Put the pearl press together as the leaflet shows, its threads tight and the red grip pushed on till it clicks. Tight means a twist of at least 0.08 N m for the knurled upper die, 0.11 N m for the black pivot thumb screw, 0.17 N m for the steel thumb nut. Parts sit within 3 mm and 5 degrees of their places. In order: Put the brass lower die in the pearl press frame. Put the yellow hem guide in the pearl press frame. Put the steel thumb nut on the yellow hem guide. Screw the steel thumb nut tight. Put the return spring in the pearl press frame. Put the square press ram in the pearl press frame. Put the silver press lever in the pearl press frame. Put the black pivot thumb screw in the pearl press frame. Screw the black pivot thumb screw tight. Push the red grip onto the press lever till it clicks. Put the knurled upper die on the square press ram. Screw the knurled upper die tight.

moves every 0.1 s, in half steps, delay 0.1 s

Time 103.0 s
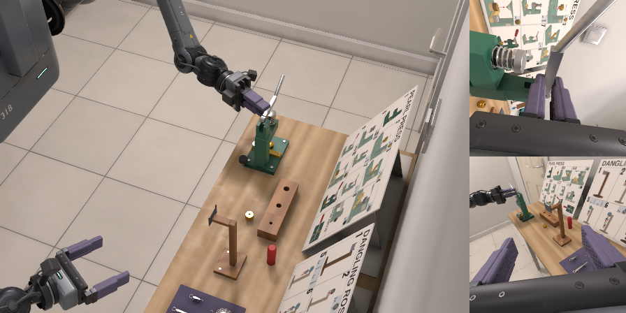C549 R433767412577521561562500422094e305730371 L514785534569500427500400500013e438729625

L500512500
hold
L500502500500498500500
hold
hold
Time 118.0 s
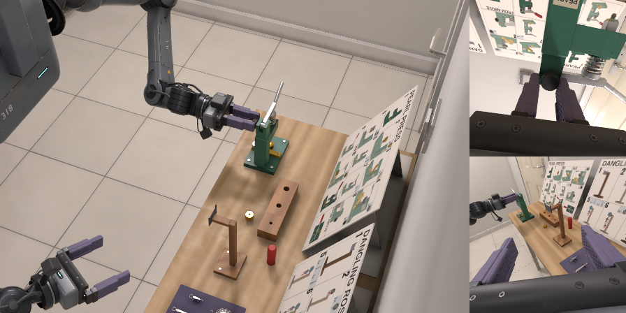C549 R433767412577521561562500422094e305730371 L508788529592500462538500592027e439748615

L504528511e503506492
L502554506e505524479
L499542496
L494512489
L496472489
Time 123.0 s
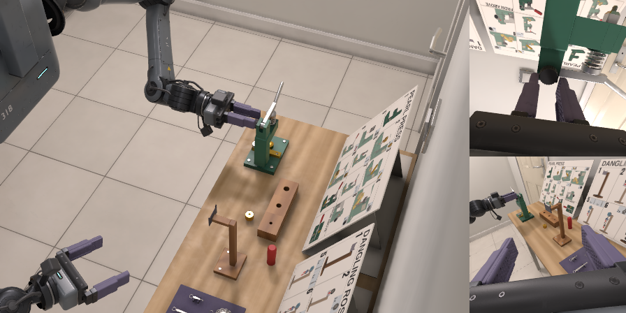C549 R433767412577521561562500421094e305730371 L508788529592500461539500592028e438747617

L497548497
L494514489
L496472489
L498444494
L503454503
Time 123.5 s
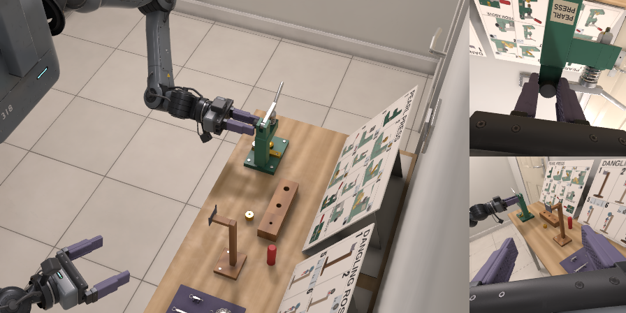C549 R433767412577521561562500422094e305730371 L508791529593501462538500593027e438751615

L506482511
L502512506
L499526498
L499524496
hold
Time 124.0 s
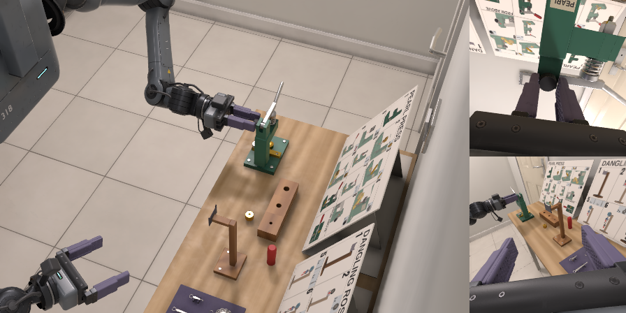C549 R433767412577521561562500422094e305730371 L508791529592500462538500592026e437749616

hold
hold
L502516506
L503528507
L497522499
L494504489
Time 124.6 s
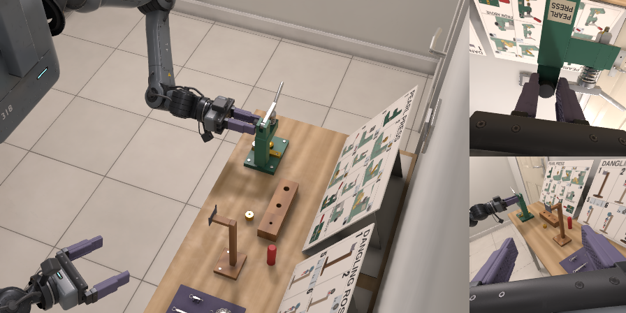C549 R433767412577521561562500422094e305730371 L508794529592500461539500592027e437751615

L496470489e509490501
L500444494e509472514
L503452503
L505482509
L502512506
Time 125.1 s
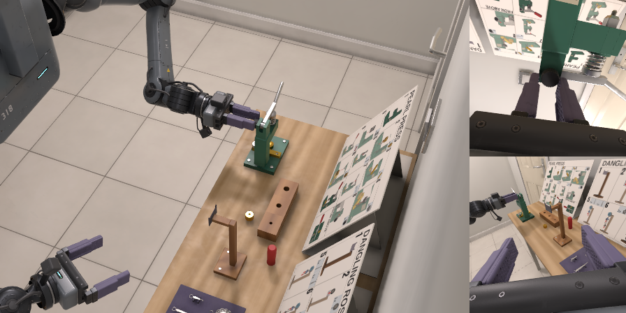C549 R433767412577521561562500422094e305730371 L508787529593501462538500593026e438748617

L499528498
L497524497
hold
hold
L502500499500500500474
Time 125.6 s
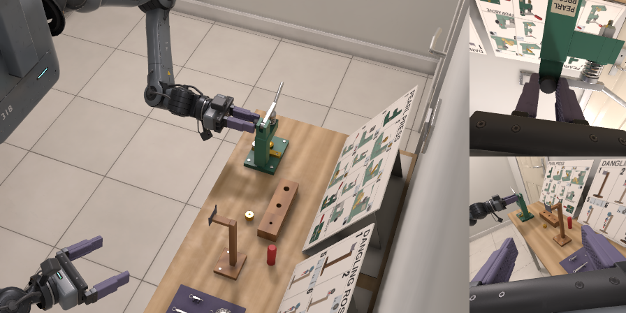C549 R433767412577521561562500422094e305730371 L508791529592500462538500592026e438750616

hold
L500500500
hold
L500500500506500498500
L500500500540500483500
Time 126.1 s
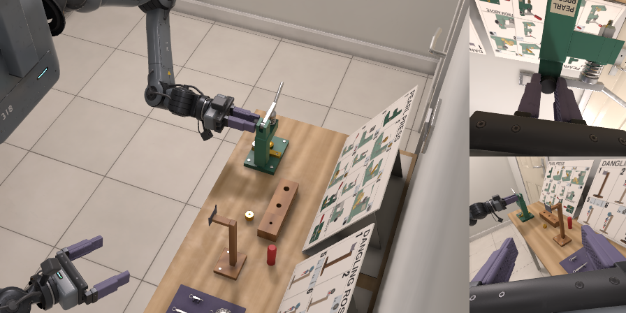C549 R433767412577521561562500422094e305730371 L508791529592500462538499592023e438750616

L500500500577500467500
L500500500592500461500e509494495
L500500500597500461500
L500500500598500461500
L500500500596500460500
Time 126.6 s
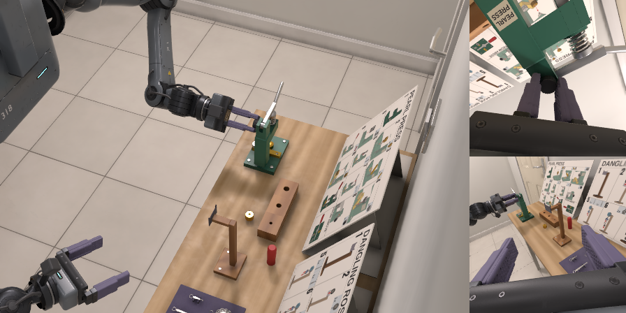C549 R433767412577521561562500422094e305729371 L508791529592500462527428564024e439749615

L500500500583500464500e509498495
L500500500570500471500
L500500500554500478500
L500500500539500483500
L500500500521500492500
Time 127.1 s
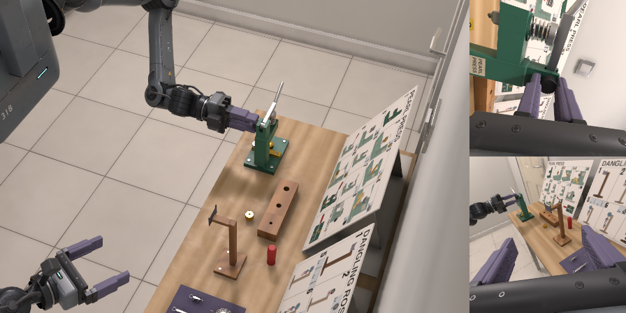C549 R433767412577521561562500422094e305730371 L508791529592500462502400506023e440748614

L500500500507500497500
hold
hold
L500500500500500500514
L500500500500500500508
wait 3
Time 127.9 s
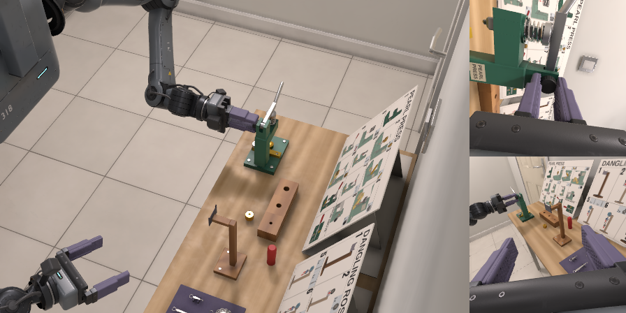C549 R433767412577521561562500422094e305730371 L508791529592500462500400500026e440748614

hold
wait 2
L500500500461500517500
L500500500424500531500e498502501
L499500503420500532500
L500500500433500527500
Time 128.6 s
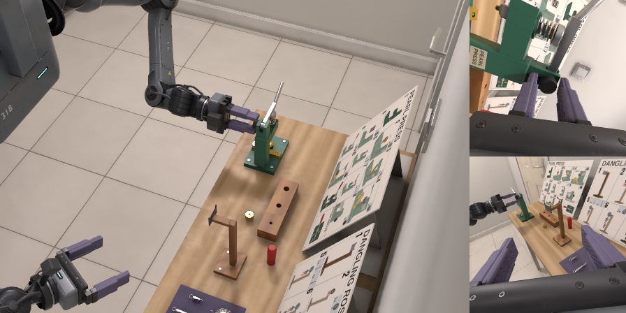C549 R433767412577521561562500422094e305730371 L508791529592500462512405528031e440748614

L500500500461500517500
L500500500487500505500
hold
L500500500500500500469
hold
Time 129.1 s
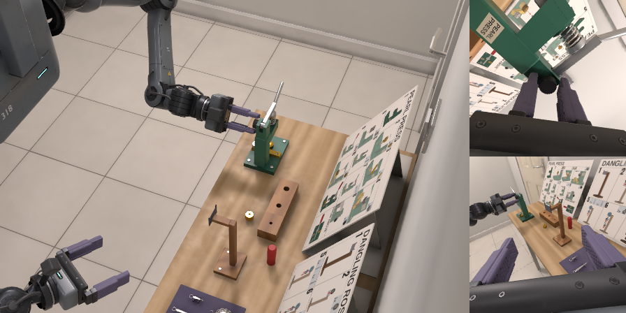C549 R433767412577521561562500422094e305730371 L508791529592500462523421556031e439749615

hold
hold
hold
hold
L500500500506500498500
L500500500532500488500
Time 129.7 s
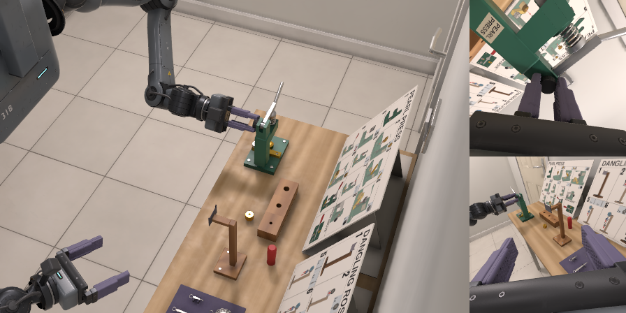C549 R433767412577521561562500422094e305730371 L508791529592500462523420556022e439749615

L500500500561500475500
L500500500572500471500e509494496
L500500500567500473500
L500500500548500480500
L500500500527500488515
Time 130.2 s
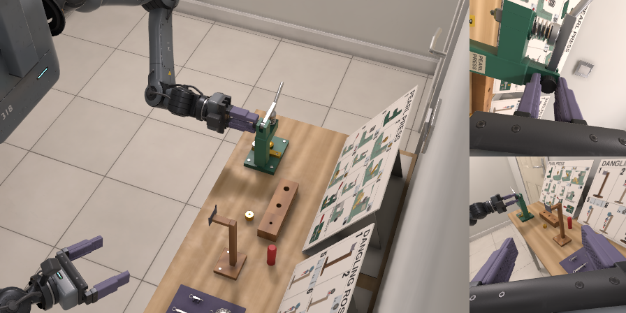C549 R433767412577521561562500422094e305730371 L508791529592500462504400509023e440748614

L500500500513500495508
hold
hold
hold
hold
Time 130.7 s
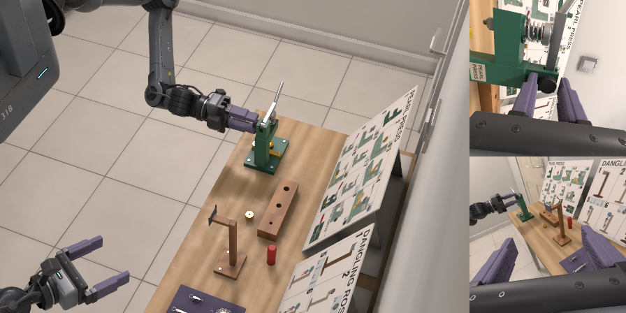C549 R433767412577521561562500422094e305730371 L508791529592500462500400500031e440748614

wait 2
L487500505
L472500511e480504514
L461502510504500500500e471508519
L462502501511502500500e474506516
L479506478524504502500
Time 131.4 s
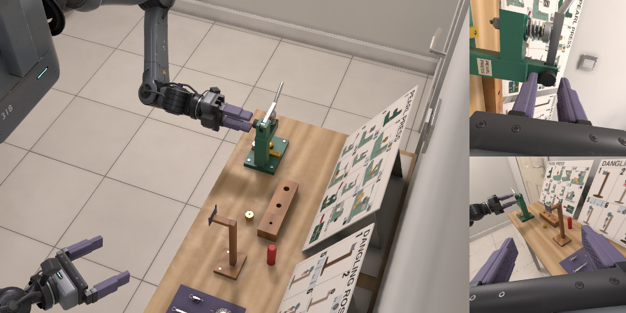C549 R433767412577521561562500422094e305730371 L503791531592501462501400498031e437749617

L497510452536506506500
L511512427550510507500
L519516414559516508500
L520518407563520508500
L520516407563524508500
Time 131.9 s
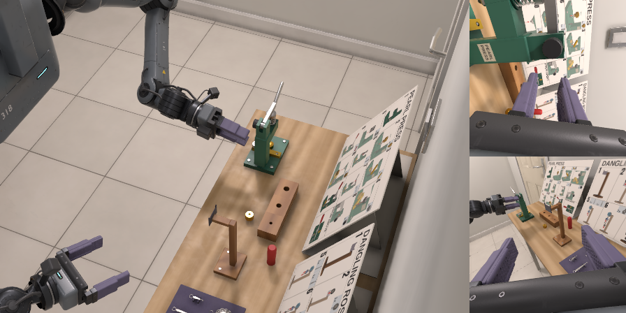C549 R433767412577521561562500422094e305730371 L502794516589521458503408461031e440750613

L517516408559526508500
L515516411556528507507
L515514415552530508500
L516514423548532508500e545488443
L514514424548534508500
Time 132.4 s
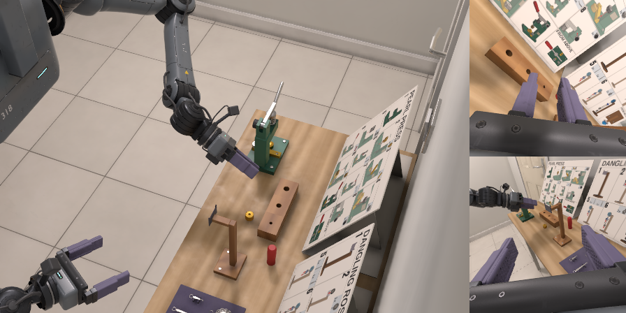C549 R433767412577521561562500421094e305730371 L507799491576549458492442419031e453748600

L514516418548538509500
L514516413548542509500
L514516411547546510500
L514516411545548513500
L512516414543550512500
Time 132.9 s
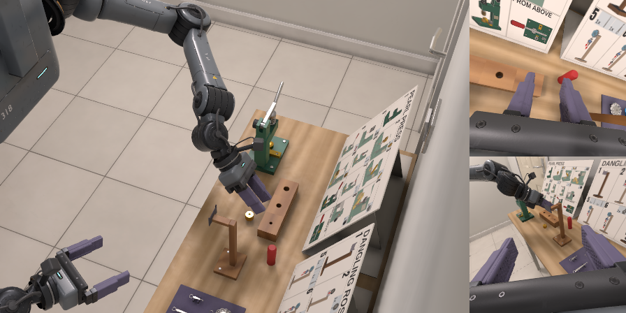C549 R433767412577521561562500421094e305730371 L512802468557572460462480410038e464747574

L510510424536544510500
L506508447524532508500
L504506471515520505500
L501504491
hold
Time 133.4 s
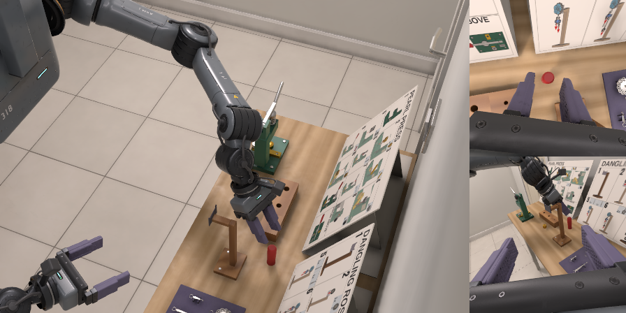C549 R433767412577521561562500422094e305730371 L514805450537587466433500426038e468739546

L500500500500500500500
hold
hold
L502510499
L505524496
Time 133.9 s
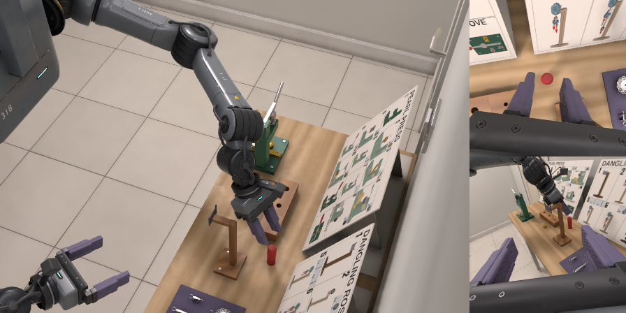C549 R433767412577521561562500422094e305730371 L515805450537587467433500426038e468739545

L507540491
L508548488
L508544493
L507532495
L503524497
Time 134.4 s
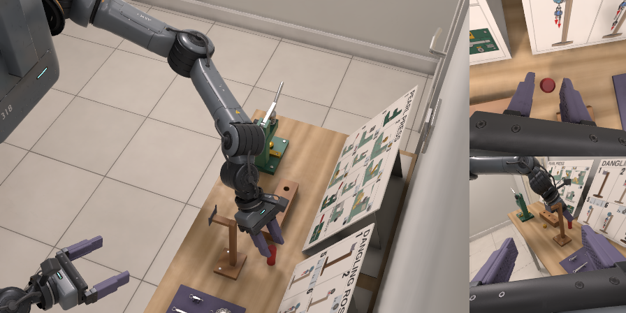C549 R433767412577521561562500422094e305730371 L517816448537587467433500426038e466742542

L501518497
L500510500
hold
hold
L502500499500500500462
hold
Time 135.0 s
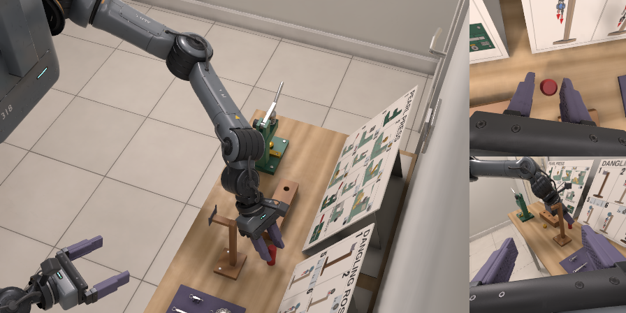C549 R433767412577521561562500422094e305730371 L517819448537587467433500426038e466744540

hold
hold
hold
hold
hold
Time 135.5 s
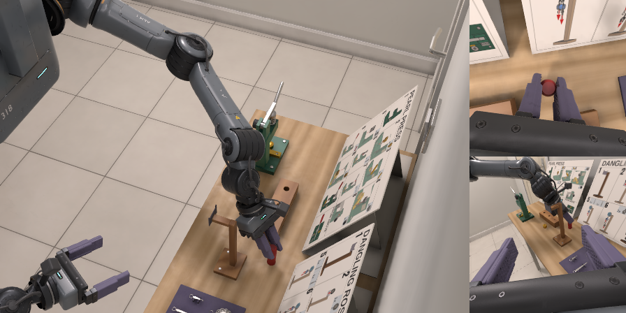C549 R433767412577521561562500422094e305730371 L517819448537587467433500426021e466744540

hold
L500484500
L500470500
L501460504
L502458510498498501500
L507464529493494505500
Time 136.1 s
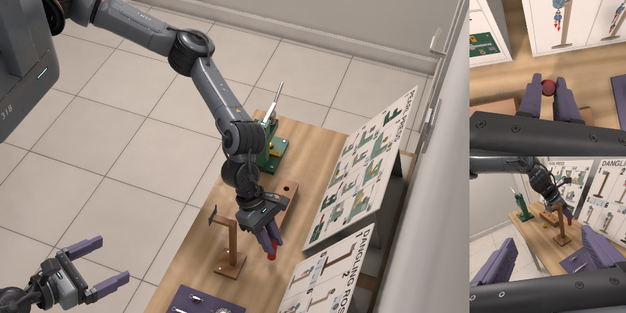C549 R433767412577521561562500422094e305730371 L517813448537587466433500426021e467741541

L510470550489490506500
L515472573484486508500
L516468588481484512500
L516468594482482513500
L516466592482482513500
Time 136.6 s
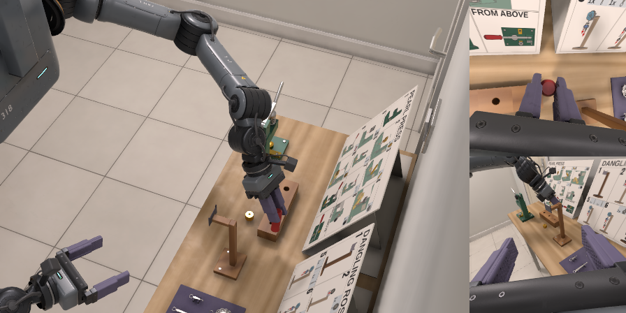C549 R433767412577521561562500422094e305730371 L520803466535584459443485419021e469741561

L516468592482482513500
L514466595480480516500
L513466596481480518500
L512466594483482517500
L512466594483482517500
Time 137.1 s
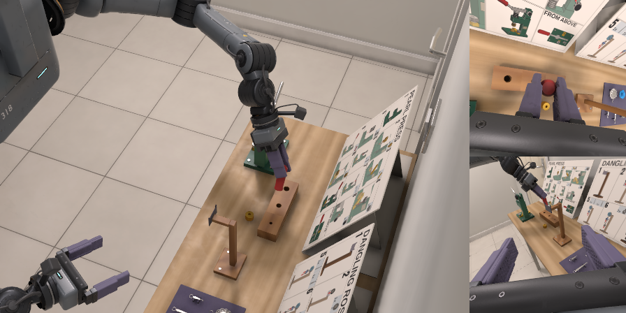C549 R433767412577521561562500422094e305730371 L524794492532581451462463415021e464739587

L510468595482480520500
L509468597482480522500
L506468596484482521500
L508468595482482522500
L506470596483482523500
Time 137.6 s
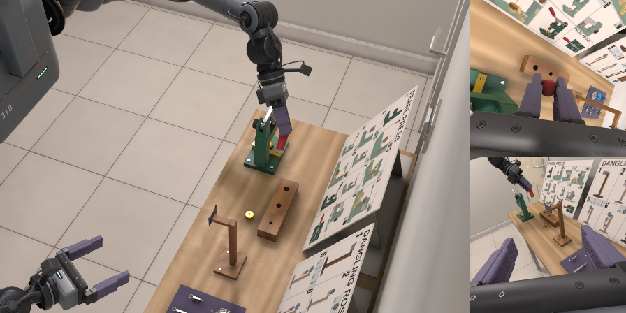C549 R433767412577521561562500422094e305730371 L527785518526578443486445418021e455734607

L504470597484482525500
L503470597484482525500
L500472596484482525500
L496474598485482527500
L494476598485482527500
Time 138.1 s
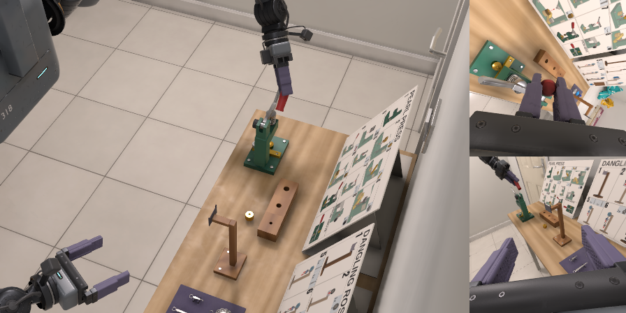C549 R433767412577521561562500422094e305730371 L527777545519574435515432428021e447726619

L490478598485484527500
L487480597485484527500
L484484589486484526500
L487490567490488519500
L490496542494494513500
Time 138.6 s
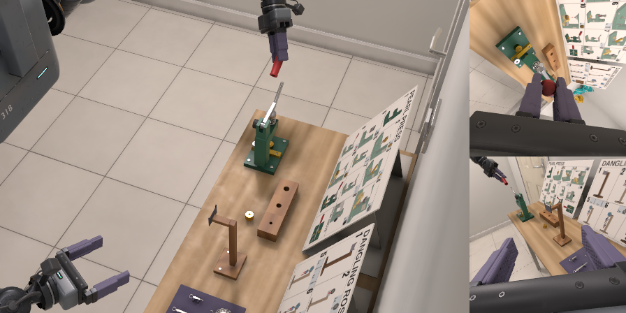C549 R433767412577521561562500422094e305730371 L524771571512568427543430442021e441720625

L494498519497498508500
hold
hold
hold
L510508498e506496493
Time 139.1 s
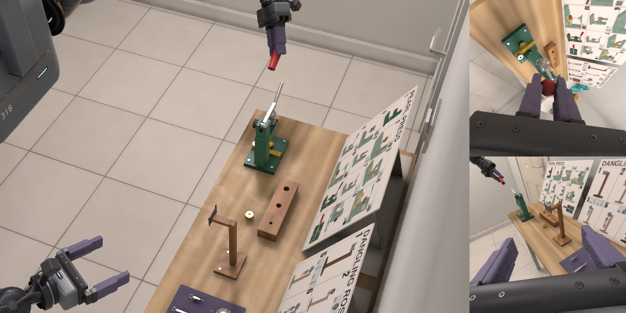C549 R433767412577521561562500422094e305730371 L523771575510566426547431445021e441720625

L520516497e518500485
L529524493e528506472
L535530491e538508464
L531526492e534504466
L524518495e521500477
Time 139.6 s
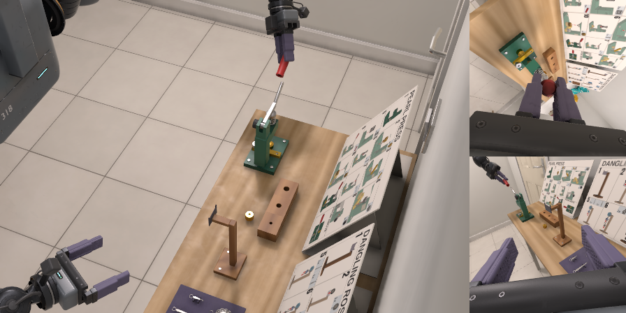C549 R433767412577521561562500422094e305730371 L530777573510566426547431445021e448720620

Re501500502 L511512496e505496492
L500508494
L497506493
L494506489
L492506486
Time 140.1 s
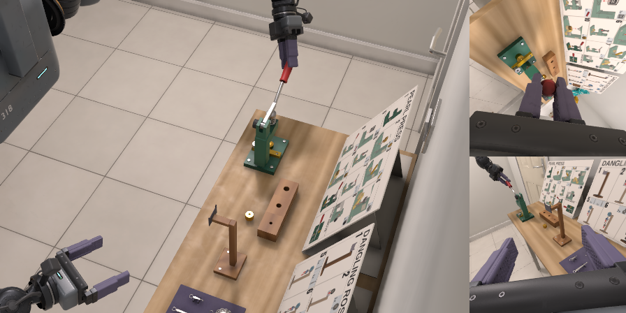C549 R433767412577521561562500422094e305730371 L531779571510567426547431445021e450720617

L491510482
L492512478
L491512476
L490510478
L491508482
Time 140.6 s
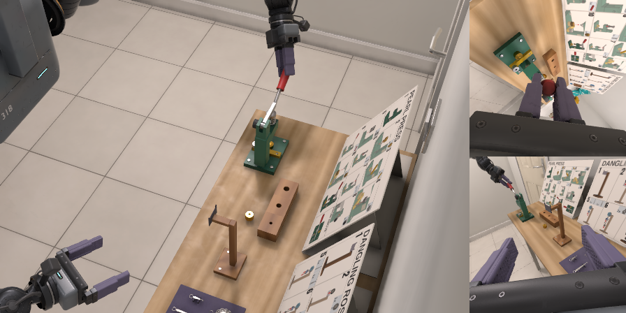C549 R433767412577521561562500422094e305730371 L529782566510567426547431444021e447722619

L494508485
L495508487
L496504491
hold
L499502496500500500500
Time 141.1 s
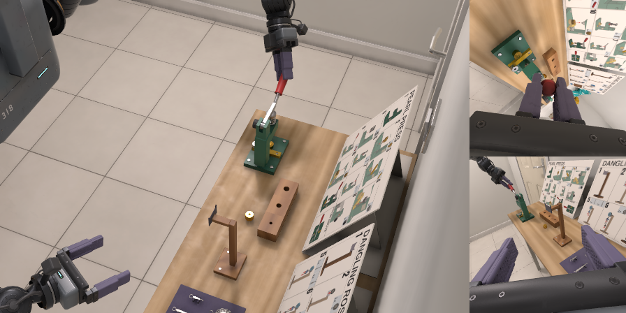C549 R433767412577521561562500422094e305730371 L528783564511567426547431445021e446723621

L502500499
L505498502
L507496506
hold
hold
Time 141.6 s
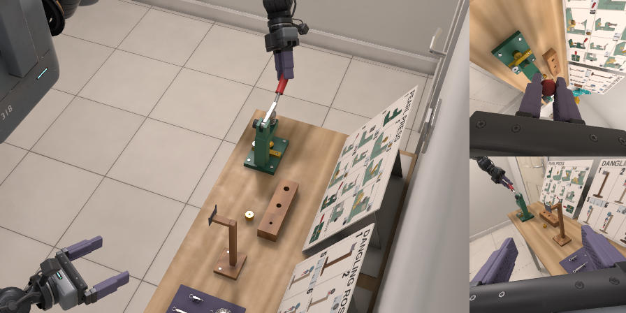C549 R433767412577521561562500421094e305730371 L528783564510567426547431444021e447723620

hold
L501498504500498500515
L502498506500498500509
hold
hold
hold
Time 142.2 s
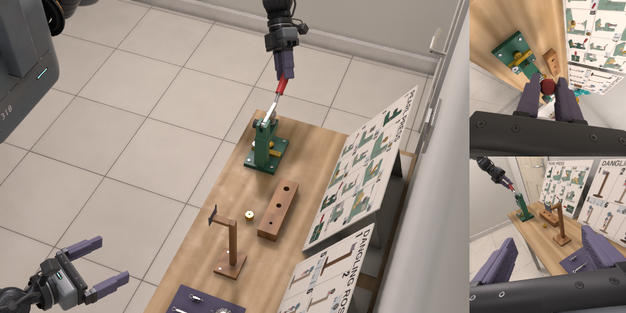C549 R433767412577521561562500422094e305730371 L528783564511567426547431445031e447723620

L500500500
hold
hold
hold
L502490512
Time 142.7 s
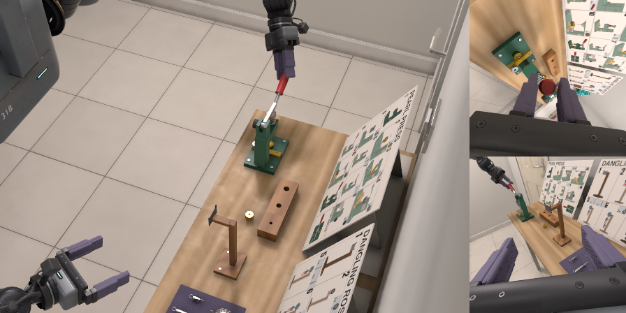C549 R433767412577521561562500422094e305730371 L529783564511567426547431445030e446723620

L504480526
L504472539499502498500
L499468543499504496500
L486478525499506492500
L470492501500508487500
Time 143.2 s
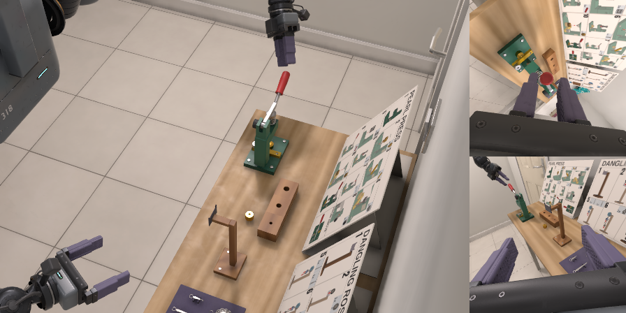C549 R433767412577521561562500422094e305730371 L529776573511566426544430444030e447720620

L450508474499514479500
L436516454498518473500
L429522437497522469500
L432526427497522465500
L437530423499522462500
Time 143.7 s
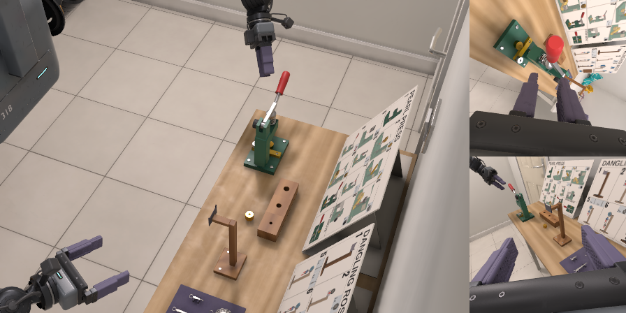C549 R433767412577521561562500422094e305730371 L514780562514562423517422440030e432714632

L442532419500522460500
L449534417501522457500
L457536414503522456504
L465538413505522456500
L471538411506520453500
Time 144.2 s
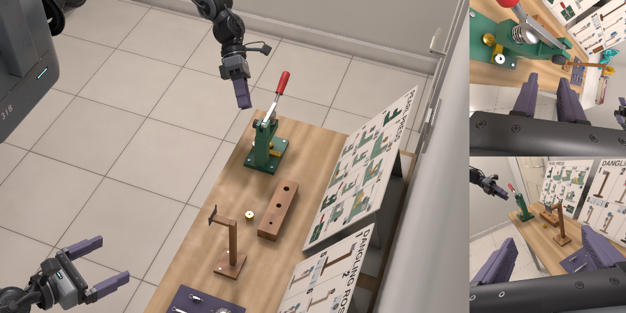C549 R433767412577521561562500422094e305730371 L500789539521557420473425439030e428713634

L478538408506518453500
L484538408508518452500e534556470
L491542409507518450500
L498542409506516448500
L500548410508516448500
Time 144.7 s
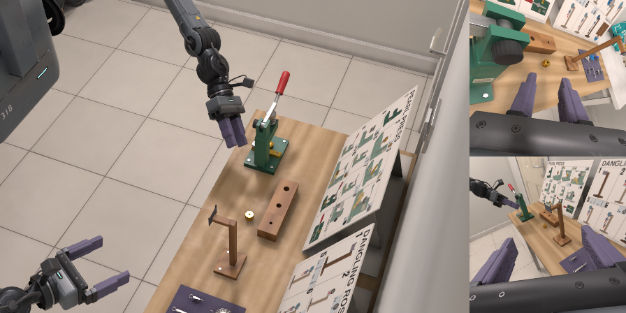C549 R433767412577521561562500421094e305730371 L495800514532550419433451444034e436727627

L507546412510514447500
L513548416508514448500
L516548423507514450500
L515540443507510461500
L511526466503504475500
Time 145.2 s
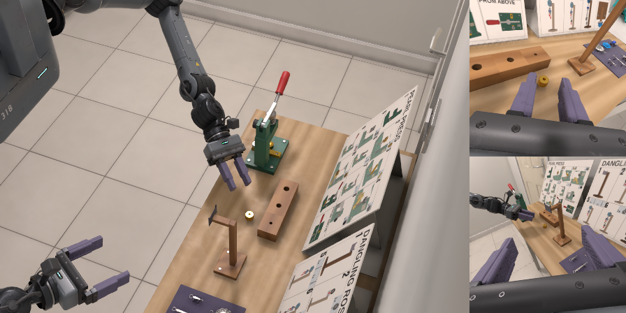C549 R433767412577521561562500422094e305730371 L498813491542538417412493453034e442749612

L506514487502502489500
hold
hold
hold
L504508494
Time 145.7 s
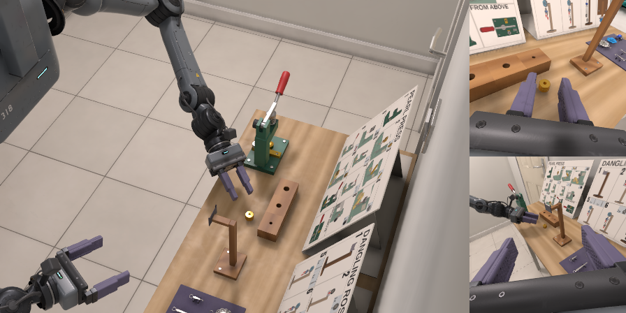C549 R433767412577521561562500422094e305730371 L499816488543536417411501454034e443754607

L508518486
L512530476
L517538470
L514536475
L509528484
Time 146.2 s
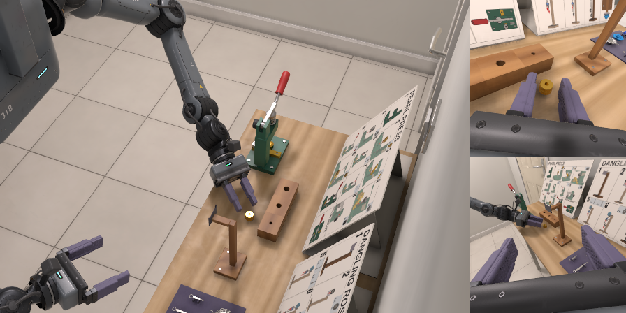C549 R433767412577521561562500422094e305730371 L502823483543536417411500454034e444758601

L505522492
L503518497
L501510497
hold
hold
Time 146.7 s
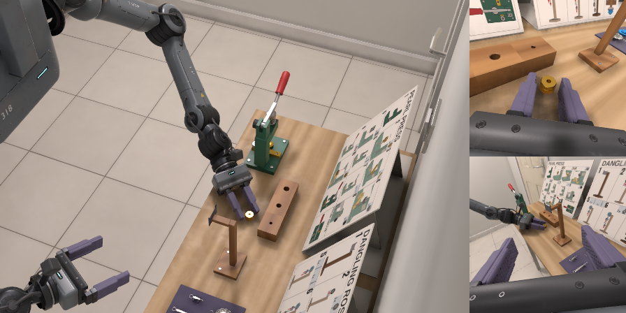C549 R433767412577521561562500422094e305730371 L503827481543536417411500454034e444762596

L500500500500500500466
hold
hold
hold
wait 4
L500486500
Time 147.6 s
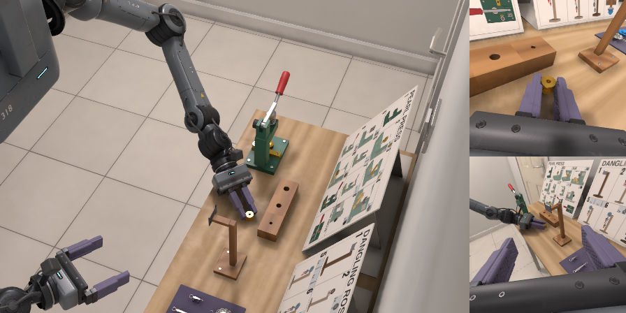C549 R433767412577521561562500422094e305730371 L503827481543536417411500454021e444762596

L501472502
L501462504
L498458507
L493466522498502501500
L488478543498504501500
